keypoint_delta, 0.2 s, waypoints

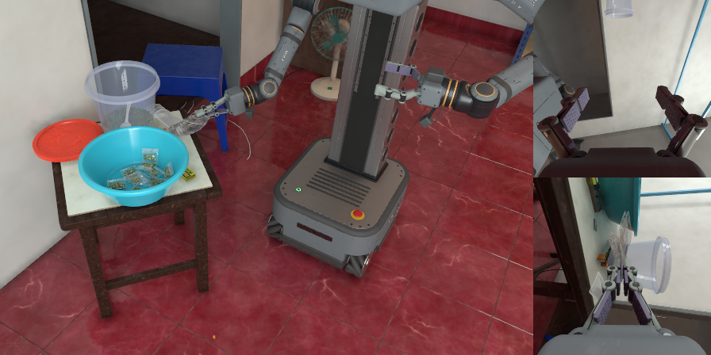R -152 949 1370, -88 17 -44, -18 -98 -3, 2. L 302 625 1089, -93 0 36, -36 0 -93, 106. Camera 1538, 4 66 75, 100 -6 0

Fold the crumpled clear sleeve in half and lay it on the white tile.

R492510498504499491505490488 L499501500501499499501498499
